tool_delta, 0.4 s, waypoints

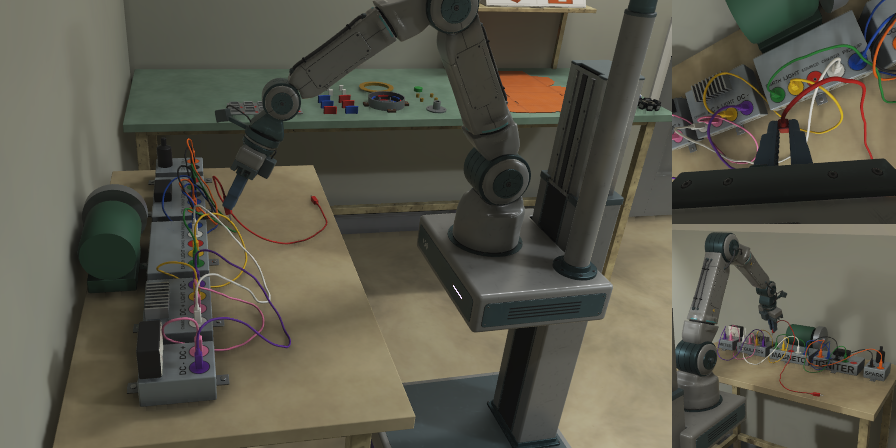R -175 605 1193, -42 89 -16, 7 21 98, 11. Base. Camera 1580, 2 48 88, 100 -5 0

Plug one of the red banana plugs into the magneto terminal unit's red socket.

R549547556497522470489 B500500500
